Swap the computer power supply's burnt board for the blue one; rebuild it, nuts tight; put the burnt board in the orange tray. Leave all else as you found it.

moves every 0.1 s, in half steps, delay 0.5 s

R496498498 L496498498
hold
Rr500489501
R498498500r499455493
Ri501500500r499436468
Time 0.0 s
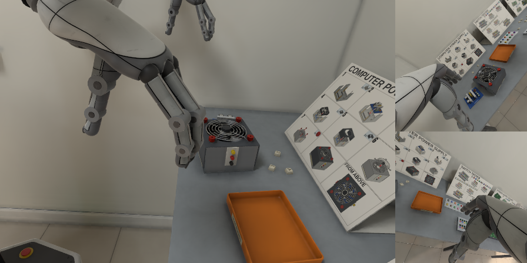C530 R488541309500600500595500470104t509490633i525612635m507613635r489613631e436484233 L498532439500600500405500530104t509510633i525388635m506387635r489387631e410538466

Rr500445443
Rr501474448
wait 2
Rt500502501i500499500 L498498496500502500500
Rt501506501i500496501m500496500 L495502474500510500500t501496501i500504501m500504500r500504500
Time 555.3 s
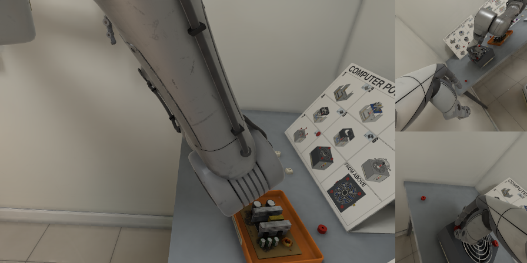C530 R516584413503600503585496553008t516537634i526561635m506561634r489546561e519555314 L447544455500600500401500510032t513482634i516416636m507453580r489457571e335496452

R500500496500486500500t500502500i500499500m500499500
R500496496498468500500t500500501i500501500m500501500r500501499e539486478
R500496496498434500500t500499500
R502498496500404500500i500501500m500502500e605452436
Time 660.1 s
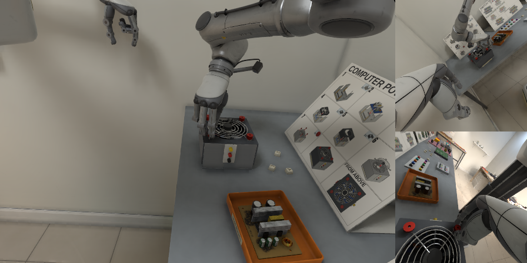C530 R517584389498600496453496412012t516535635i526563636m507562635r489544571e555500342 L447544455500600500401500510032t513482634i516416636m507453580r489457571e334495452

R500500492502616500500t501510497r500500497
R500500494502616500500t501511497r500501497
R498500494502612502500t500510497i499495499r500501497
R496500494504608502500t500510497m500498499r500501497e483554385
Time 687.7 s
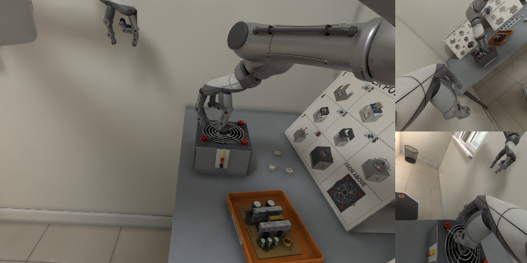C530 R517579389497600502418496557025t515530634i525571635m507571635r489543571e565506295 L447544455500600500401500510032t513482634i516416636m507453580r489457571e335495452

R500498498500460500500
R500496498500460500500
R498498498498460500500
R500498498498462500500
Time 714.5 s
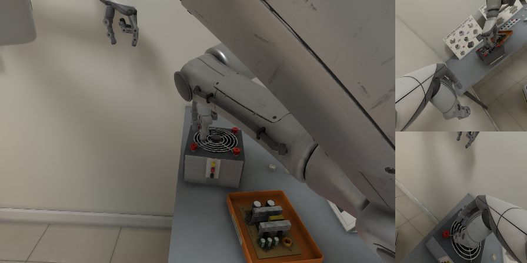C530 R510579380499600504484496599026t515529634i526571635m507571635r489543572e546532270 L447544455500600500401500510032t513482634i516416636m507453580r489457571e335495452

R512496504500516498500
R504498502
R502498500500502498500
hold
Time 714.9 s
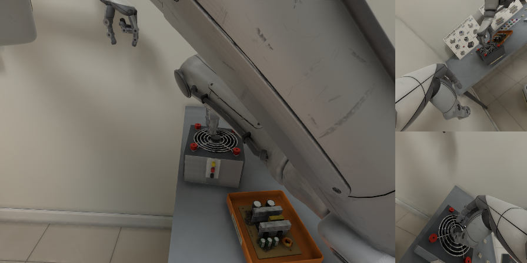C530 R518577383499600504509496600026t515530634i526571635m507571635r489543572e541537272 L447544455500600500401500510032t513482634i516416636m507453580r489457571e335496452

hold
hold
hold
R498516498500494500500
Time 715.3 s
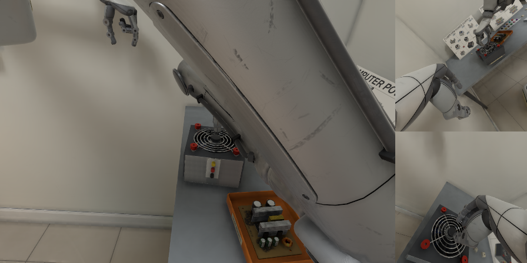C530 R521576385500600504521496598026t515530634i526571635m507571635r489543572e539540274 L447544455500600500401500510032t513482634i516416636m507453580r489457571e335496452

R498532500500490500500
R498536500500492500500
R498528498502496500500
R498522498
R498520498500498500500
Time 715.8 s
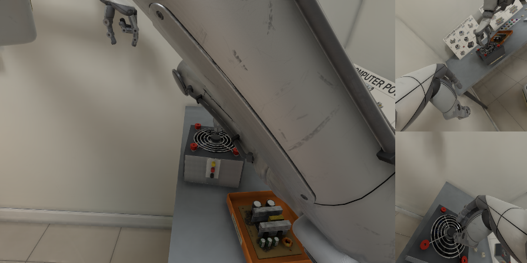C530 R521577385501600504521495598026t515530634i526571635m507571635r489543572e539540274 L447544455500600500401500510032t513482634i516416636m507453580r489457571e335496452

R500512498
R500504498
hold
hold
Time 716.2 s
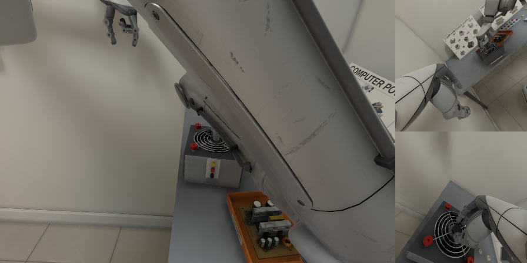C530 R521584385501600505516495599026t515530634i526571635m507571635r489543572e537541272 L447544455500600500401500510032t513482634i516416636m507453580r489457571e335496452

Rt500503500i500496500m500497500
Rt501506500i500493500m500493500
Rt501506500i500495500m500495500
Rt500499500i500497500m500495500
Ri500500499m500494499
Rm500493499
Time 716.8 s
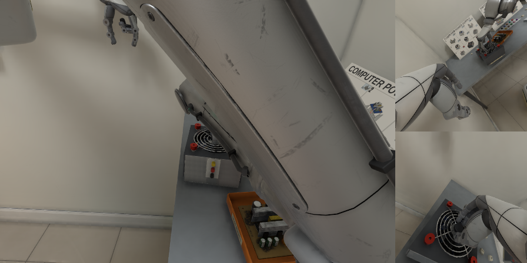C530 R521586385501600504515496599025t515530634i526571635m507571635r489543572e537542272 L447544455500600500401500510032t513482634i516416636m507453580r489457571e335496452

Rt502518495i499492497m499493496r500500498
Rt504534488i497484495m499486493r500500497
Rt506544479i496479492m498481489r500500497
Rt505542480r500500497
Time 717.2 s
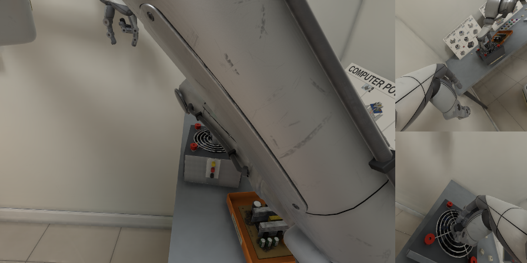C530 R520586385501600504515495599021t515530635i526567636m507568636r489543572e537542272 L447544455500600500401500510032t513482634i516416636m507453580r489457571e335496452

Rt505541481r500500497
Rt505540481m500480490r500500497
R506500502500498500500t505540481r500500497
R510500510500490500500t505540481r500501497
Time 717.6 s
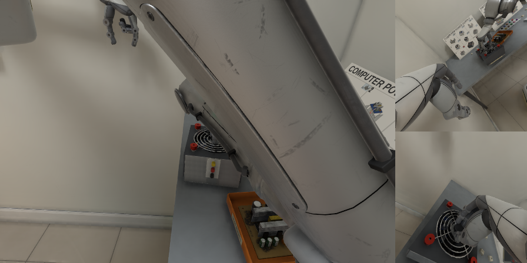C530 R520586385501600504515495599017t516533634i526565635m507566635r489543569e537542272 L447544455500600500401500510032t513482634i516416636m507453580r489457571e335496452

R513500519500484500500t505541481m498481491r500501497
R515500523500480500500t505541481r500501497
R517500525500478500500t505541481
R517500525502478500500t504541480r500501498
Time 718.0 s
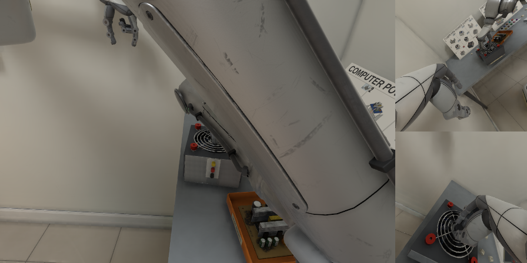C530 R520586385501600505514495599016t516533634i525565635m507566635r489544566e537542272 L447544455500600500401500510032t513482634i516416636m507453580r489457571e335496452

R517500523502478500500t504541480m500482491
R515500523500476500500t504541481r500502499
R515500525500476500500t504541480
R515500525502476500500t504541480i497479491
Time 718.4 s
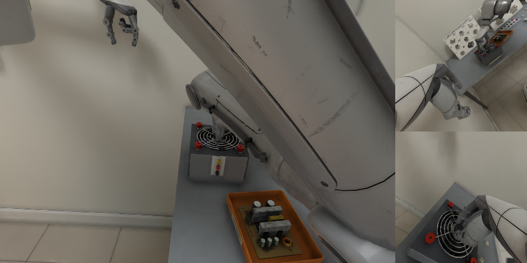C530 R523586389500600504503496600016t516533634i525565635m506566635r489545562e542538275 L447544455500600500401500510032t513482634i516416636m507453580r489457571e335496452

R515500523502478500500t504541480
R513500521500480500500t504541480
R509500516500486500500t503541480
R506500508t503541480
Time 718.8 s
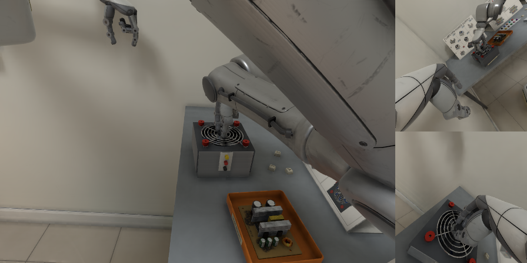C530 R526586394499600504487496599016t516533634i525565635m506565635r489546560e549531281 L447544455500600500401500510032t513482634i516416636m507453580r489457571e335496452

Rt503541480
Rt503541480
Rt503541480
Rt501522492i500489496m500491496
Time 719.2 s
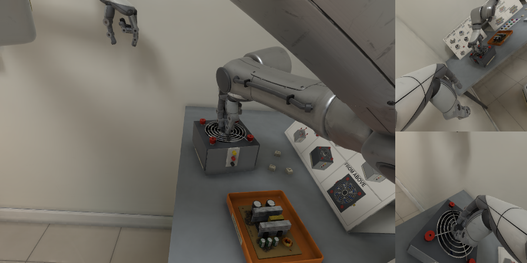C530 R528586398498600504473496596016t516533634i523566635m506565635r489547560e555525287 L447544455500600500401500510032t513482634i516416636m507453580r489457571e335496452

Rt500499500i500499500m500499500
Ri500501500m500501500
Ri499501500
R500500498500498500500t500501500i499501500m500501500
Rt500500499i499501500m500502500
Rt500498499i499503500m500504500
Ri500504500m500504500
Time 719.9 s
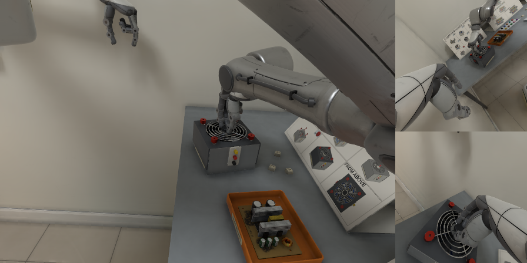C530 R529586399498600504471496596019t515531634i524566635m506566635r489547560e556524288 L447544455500600500401500510032t513482634i516416636m507453580r489457571e335496452

Rm500502500
Ri501500500
Rt500501501i502500500m501501501r500497511
Rt500507499i502497499m501497499r500497510
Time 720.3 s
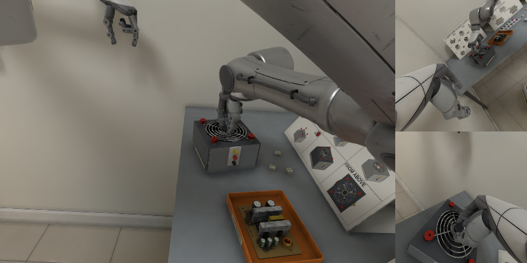C530 R529586399498600504471496595022t515530634i523568635m506568635r489547560e556523288 L447544455500600500401500510032t513482634i516416636m507453580r489457571e335495452

Rt501516496i500492498m500493497r500498505
R498496498t502521494i499489497m499489496r500500497
R498490500t500499501i501503501m500504501r500500502
R498484500t499497501
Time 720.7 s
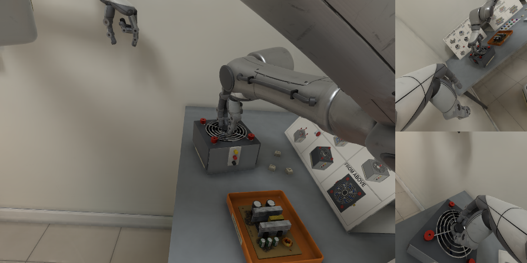C530 R529586399498600504470496595026t515529633i524571635m506570635r489547560e556523288 L447544455500600500401500510032t513482634i516416636m507453580r489457571e335495452

R498476500i501505501m501506501
R498474498i500502501m500502501
R500472498
R500472498i500499500m500499500
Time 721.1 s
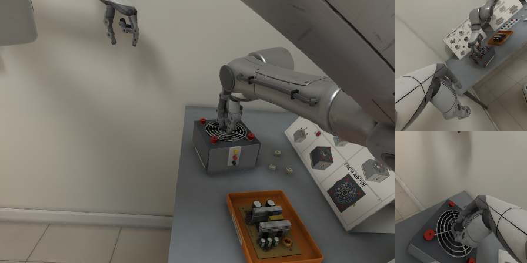C530 R529586399498600504470496595018t516533633i525567635m506567634r489544567e556523288 L447544455500600500401500510032t513482634i516416636m507453580r489457571e335495452

R500476498t500501500
R498486496
R500494498
hold
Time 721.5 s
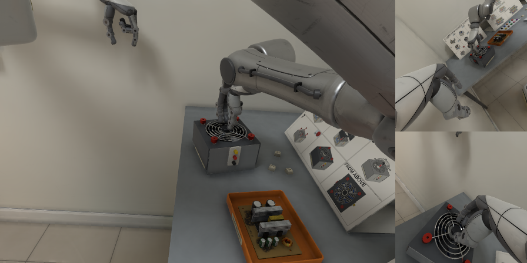C530 R529581399498600504470496595026t515530634i526572636m507572636r489544571e557522288 L447544455500600500401500510032t513482634i516416636m507453580r489457571e335495452

hold
R498498498
hold
hold
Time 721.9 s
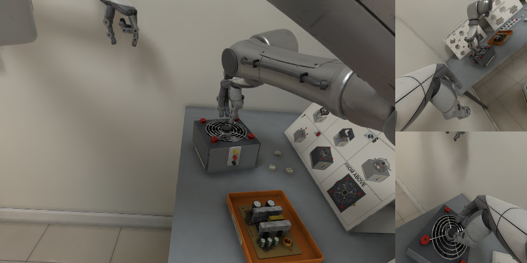C530 R529578399498600504470496595025t515530634i526571636m507571635r489544571e558519288 L447544455500600500401500510032t513482634i516416636m507453580r489457571e335495452

hold
R506500494500486500500
R512500490500470500500
R518498489500462500500e533434519
R519496487500462500500e531434523
R519496487500462500500e527438525
R517496487500462500500
